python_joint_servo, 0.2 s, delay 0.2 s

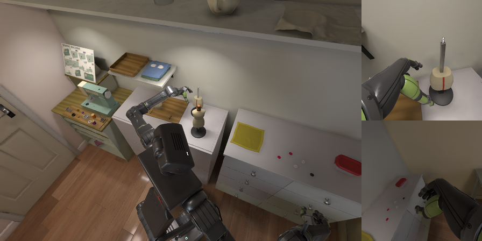R joints 5 48 49 130 53 -94 78, 403 -459 338, 70 42 -58, 51 -86 -1, 27, tips 15 26 124, 21 68 126, 4 68 125, -12 68 121, -28 71 110. L joints -4 72 14 104 54 -58 61, 497 500 192, 36 -27 -89, -75 -65 -11, 96, tips 15 9 124, 24 -103 125, 6 -103 125, -10 -41 64, -22 -39 59. Torso joints 472. Base. Camera -50 -282 1147, 30 53 -80, 82 -57 -7
right.servo_j([0.087, 0.836, 0.847, 2.269, 0.929, -1.636, 1.356])
right.gripper.move(0.027)
right.move_thumb(0.015, 0.026, 0.124)
right.move_index(0.021, 0.068, 0.126)
right.move_middle(0.004, 0.068, 0.125)
right.move_ring(-0.012, 0.068, 0.121)
right.move_little(-0.028, 0.071, 0.110)
left.servo_j([-0.065, 1.250, 0.247, 1.814, 0.946, -1.007, 1.062])
left.gripper.move(0.096)
left.move_thumb(0.015, 0.009, 0.124)
left.move_index(0.024, -0.103, 0.125)
left.move_middle(0.006, -0.103, 0.125)
left.move_ring(-0.010, -0.041, 0.064)
left.move_little(-0.022, -0.039, 0.059)
torso.move(0.472)
base.move(0.000, 0.000, 0.000)

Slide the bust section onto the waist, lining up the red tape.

right.servo_j([0.084, 0.832, 0.848, 2.270, 0.927, -1.634, 1.354])
right.move_index(0.021, 0.069, 0.126)
left.servo_j([-0.321, 1.026, 0.567, 1.989, 0.672, -1.204, 1.256])
left.move_index(0.024, -0.104, 0.125)
left.move_ring(-0.010, -0.040, 0.065)
left.move_little(-0.021, -0.039, 0.059)
torso.move(0.474)
